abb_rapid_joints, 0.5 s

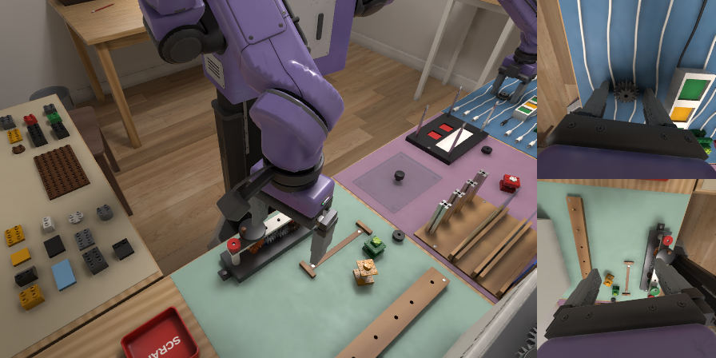R joints 155 5 1 104 10 -59 -92, 495 -261 1009, 0 0 -100, -93 -36 0, 94. L joints 135 70 -28 54 -2 -62 -133, 286 770 814, 0 0 -100, 100 -1 0, 59. Torso joints 743. Base. Camera 722 -430 1404, -61 36 -71, 52 86 0
T_ROB_R: MoveAbsJ [154.9,4.8,1.0,104.5,9.5,-59.3,-92.0], vmax, fine, tool0;
T_ROB_R: g_MoveTo 94.0;
T_ROB_L: MoveAbsJ [134.9,69.6,-27.6,53.7,-2.4,-61.7,-133.3], vmax, fine, tool0;
T_ROB_L: g_MoveTo 59.3;
Set_torso [743.1];
Set_base [0.0,0.0,0.0];

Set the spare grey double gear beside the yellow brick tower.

T_ROB_R: MoveAbsJ [154.9,4.7,1.1,104.4,9.6,-59.4,-91.9], vmax, fine, tool0;
T_ROB_L: MoveAbsJ [136.5,69.1,-29.2,54.5,-2.2,-61.5,-133.5], vmax, fine, tool0;
T_ROB_L: g_MoveTo 32.4;
Set_base [-0.1,0.0,0.0];
